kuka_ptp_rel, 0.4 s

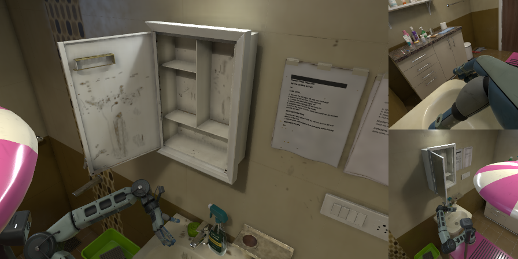R joints 80 -63 56 118 -12 81 138, 560 -43 229, 37 -74 -56, -89 -45 2, 81, tips 13 -10 103, 18 89 104, 3 90 105, -11 90 102, -24 88 86. Camera 29 -513 1084, 71 51 -49, 58 -82 0

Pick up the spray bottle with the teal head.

PTP_REL {A1 -2.95, A2 0.86, A3 -0.25, A4 5.78, A5 -0.57, A6 -18.51, A7 0.40}
